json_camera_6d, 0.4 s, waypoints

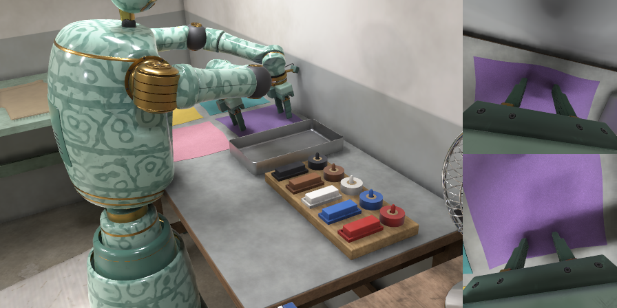R 26 -103 1686, 31 80 52, 40 38 -83, 49. L 191 -150 1745, 24 84 50, 41 38 -83, 51. Base. Camera 689, -8 -89 -45
{"right": {"position": [0.026, -0.103, 1.686], "rotation": [0.861, -0.467, 0.203, 0.404, 0.384, -0.830], "gripper": 0.049}, "left": {"position": [0.191, -0.150, 1.745], "rotation": [0.882, -0.398, 0.251, 0.407, 0.379, -0.831], "gripper": 0.051}, "base": [0.000, 0.000, 0.000]}

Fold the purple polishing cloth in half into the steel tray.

{"right": {"position": [0.026, -0.102, 1.687], "rotation": [0.861, -0.466, 0.204, 0.404, 0.383, -0.831], "gripper": 0.049}, "left": {"position": [0.191, -0.147, 1.746], "rotation": [0.882, -0.398, 0.251, 0.408, 0.379, -0.831], "gripper": 0.051}, "base": [0.000, 0.000, 0.000]}
